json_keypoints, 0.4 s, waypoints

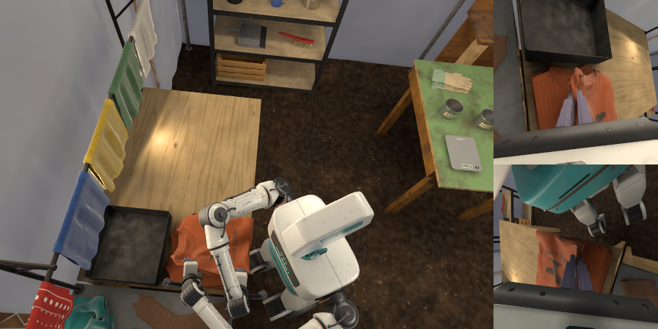R 292 -44 926, -26 -48 -84, 39 74 -55, 4. L 474 -165 919, -4 -59 -81, -39 -74 55, 8. Base. Camera 424 134 2304, -23 -40 -89, -91 40 6
{"right": {"points": [323.2, 14.5, 1026.1, 287.5, -52.7, 932.5, 297.1, -34.6, 919.1]}, "left": {"points": [478.3, -94.5, 1015.8, 468.6, -175.2, 926.4, 479.4, -154.5, 911.0]}, "base": [0.0, 0.0, 0.000]}

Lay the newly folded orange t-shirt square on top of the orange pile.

{"right": {"points": [334.4, 33.9, 1007.4, 297.0, -35.9, 916.7, 304.5, -21.7, 904.9]}, "left": {"points": [489.7, -72.3, 997.1, 478.7, -155.6, 910.5, 487.9, -138.0, 896.0]}}
